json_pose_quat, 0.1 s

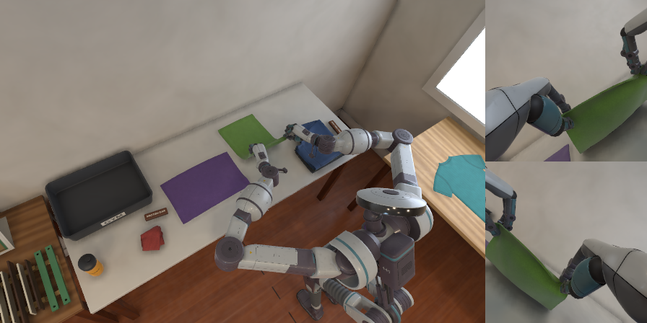R 820 -90 153, 59 16 -79, 76 21 61, 0, tips 19 44 154, 30 62 155, 5 63 155. L 821 146 156, 61 -12 -79, -77 17 -62, 0, tips 25 -47 154, 33 -67 156, 5 -58 153. Base. Camera 115 837 1546, 41 -36 -84, -56 -83 8
{"right": {"position": [0.820, -0.090, 0.153], "rotation": [0.198, 0.576, 0.751, 0.255], "gripper": 0.000, "thumb": [0.019, 0.044, 0.154], "index": [0.030, 0.062, 0.155], "middle": [0.005, 0.063, 0.155]}, "left": {"position": [0.821, 0.146, 0.156], "rotation": [0.209, -0.594, 0.735, -0.252], "gripper": 0.000, "thumb": [0.025, -0.047, 0.154], "index": [0.033, -0.067, 0.156], "middle": [0.005, -0.058, 0.153]}, "base": [0.000, 0.000, 0.000]}

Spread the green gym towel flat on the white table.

{"right": {"position": [0.792, -0.091, 0.126], "rotation": [0.192, 0.578, 0.753, 0.249], "thumb": [0.024, 0.076, 0.143], "index": [0.028, 0.043, 0.146], "middle": [0.007, 0.054, 0.150]}, "left": {"position": [0.794, 0.147, 0.129], "rotation": [0.204, -0.596, 0.737, -0.245], "thumb": [0.025, -0.075, 0.142], "index": [0.029, -0.048, 0.147], "middle": [0.006, -0.052, 0.150]}}
